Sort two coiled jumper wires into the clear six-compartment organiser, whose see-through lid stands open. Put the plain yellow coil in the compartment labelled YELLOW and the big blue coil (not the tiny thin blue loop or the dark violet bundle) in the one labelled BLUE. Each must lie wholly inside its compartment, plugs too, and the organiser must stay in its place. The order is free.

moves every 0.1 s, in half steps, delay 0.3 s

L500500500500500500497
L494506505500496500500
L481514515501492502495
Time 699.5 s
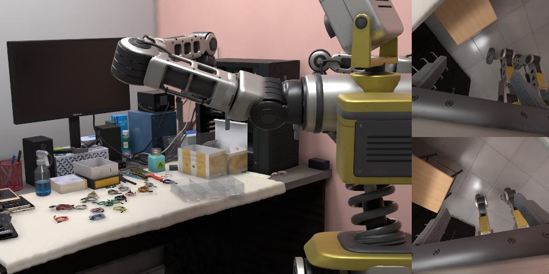C512 R576584634500600500600500493110e645537616 L496570607500600500600500493110e461522544

L465526527504486502500
L449538539506478501493
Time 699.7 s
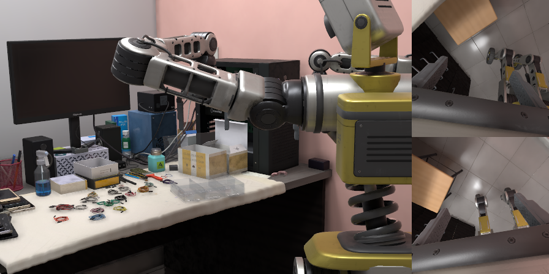C512 R576584634500600500600500493110e645537616 L496570608500600500600500494107e461522544

L438546547506472501500
L433552551505470504494
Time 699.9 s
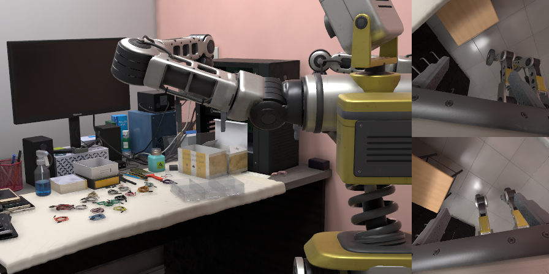C512 R576584634500600500600500493110e645537616 L494572609499600500600501496102e461522545

L430554553506468505500
L427552553508468504493
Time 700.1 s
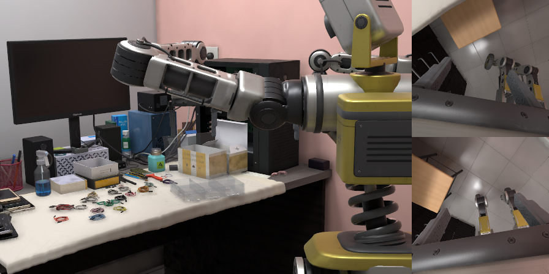C512 R576584634500600500600500493110e645537616 L487577614499600503600501507095e461523545

L429552552507470502500
L430552553507470502494
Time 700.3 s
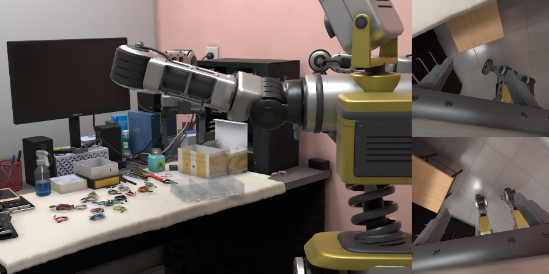C512 R576584634500600500600500493110e645537616 L480583620497600504598502519089e460525548

L430552556508470504500
L429552555508472504493
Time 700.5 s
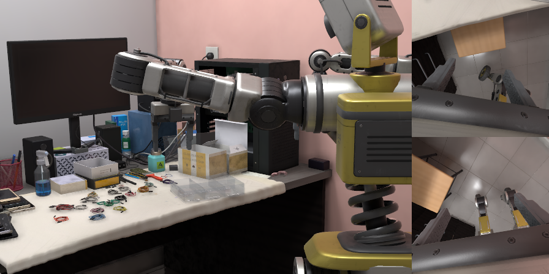C512 R576584634500600500600500493110e645537616 L472589626496600507595502530082e459528551

L427552553505474504500
L427554553505474504494
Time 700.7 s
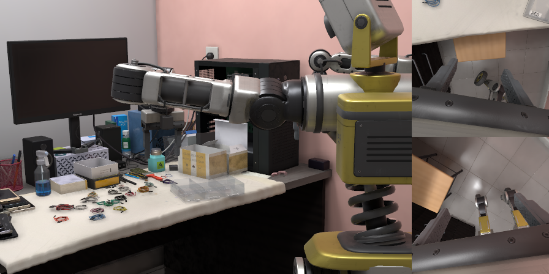C512 R576584634500600500600500493110e645537616 L466593630495600508592502538076e458534555

L430554553507474502500
L431552555508474504493
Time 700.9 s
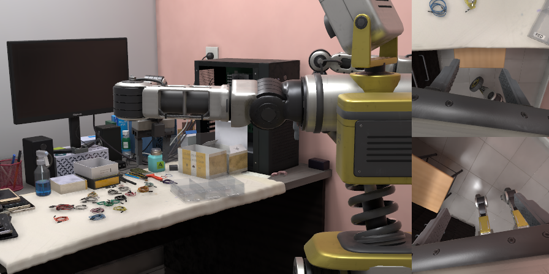C512 R576584634500600500600500493110e645537616 L456600637492599510586502550069e458544559

L434552553506472505500
L439554549505474504500
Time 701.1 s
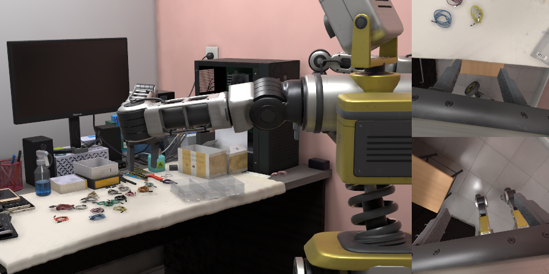C512 R576584634500600500600500493110e645537616 L450605642491599510582502557063e459557564

L449558539504480502500
L463562531
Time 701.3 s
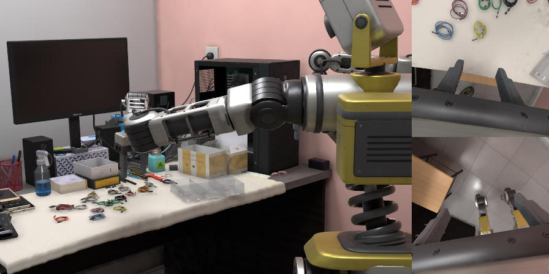C512 R576584634500600500600500493110e645537616 L443611647489599512576501564056e462564571

L476556521
L487542513
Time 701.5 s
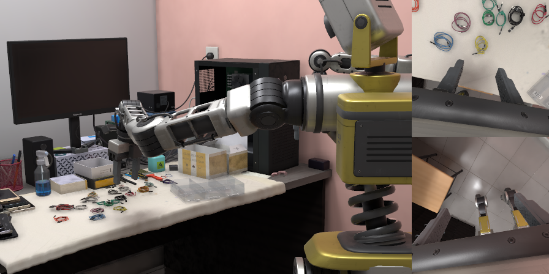C512 R576584634500600500600500493110e645537616 L436617653487598512569500572056e466568578

L495526506
L500510503501500502500
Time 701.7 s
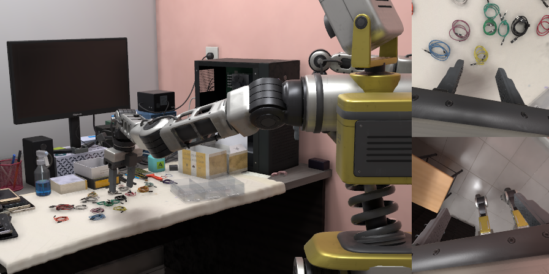C512 R576584634500600500600500493110e645537616 L431625656487598512566500575056e470570584

hold
hold
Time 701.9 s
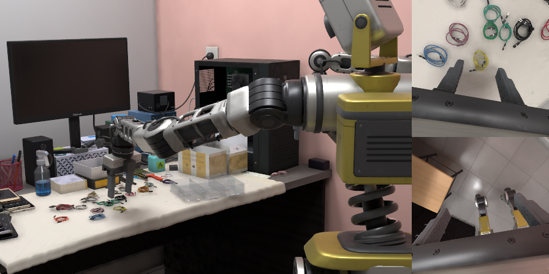C512 R576584634500600500600500493110e645537616 L430629657486598512566500575056e472571587

L500502500500500500492
L501516502
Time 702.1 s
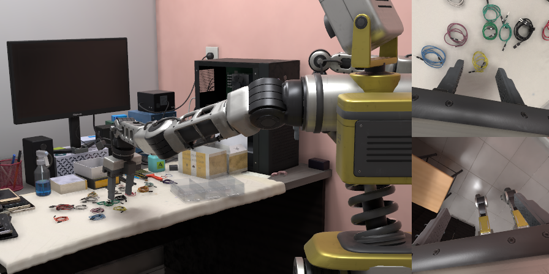C512 R576584634500600500600500493110e645537616 L430630657486598512567500575056e473572588

L501530502499500498495
L500534503
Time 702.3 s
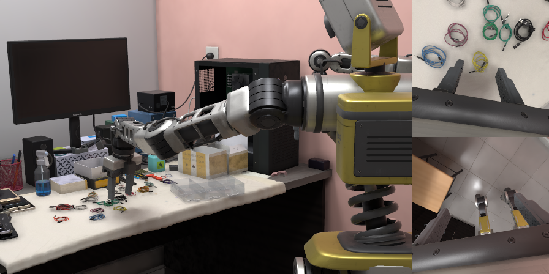C512 R576584634500600500600500493110e645537616 L430630657486598513567500575056e473572587

L498534504499500498500
L498530504
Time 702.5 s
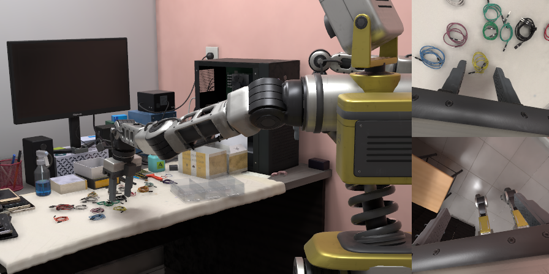C512 R576584634500600500600500493110e645537616 L430632658486598512567500575044e473572588

L498524504
L498514501
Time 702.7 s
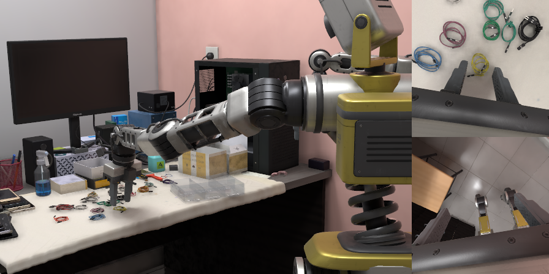C512 R576584634500600500600500493110e645537616 L430636658486598512566500575044e475573590

hold
hold
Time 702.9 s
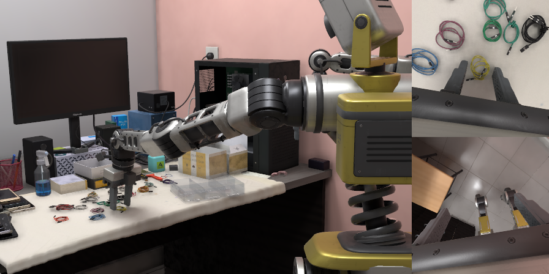C512 R576584634500600500600500493110e645537616 L430639658487598512566500575044e477573593

L500502500500500500475
hold
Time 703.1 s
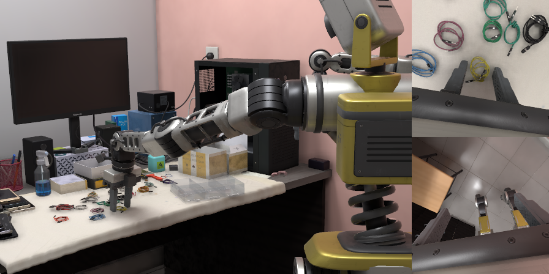C512 R576584634500600500600500493110e645537616 L430640658487598512566500575044e478572594

hold
hold
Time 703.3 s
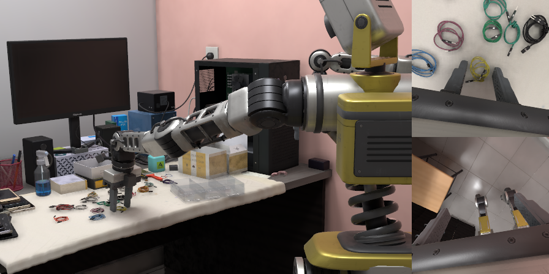C512 R576584634500600500600500493110e645537616 L430640658487598512566500575044e478573594

L500502500500500500497
hold
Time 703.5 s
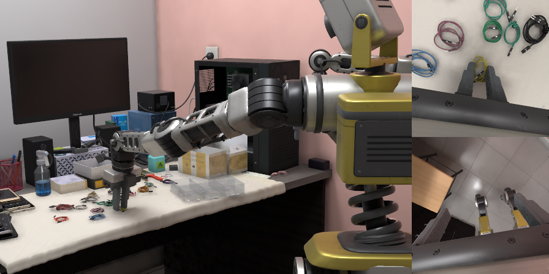C512 R576584634500600500600500493110e645537616 L430640658487598512566500575019e478573594

hold
hold
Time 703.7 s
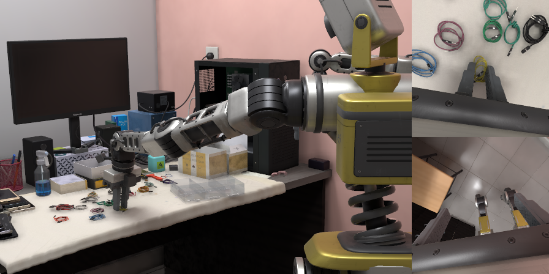C512 R576584634500600500600500493110e645537616 L430640658487598512566500575017e478573594

L501484502
L504462505
